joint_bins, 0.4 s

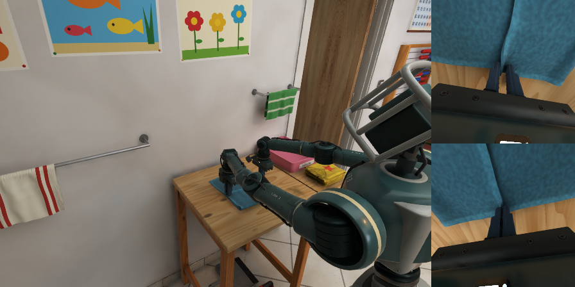R joints 81 -2 -95 16 92 -81 -71, 639 -126 28, -2 -1 -100, 100 -2 -2, 2. L joints 74 -4 -55 20 52 -86 -71, 634 98 25, 0 0 -100, -100 3 0, 13. Torso joints 413. Base. Camera -149 696 762, 75 -50 -43, -55 -84 1

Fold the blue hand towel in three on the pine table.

130 130 129 133 127 126 130 65 133 124 129 118 128 129 124 66 128 128 128 128
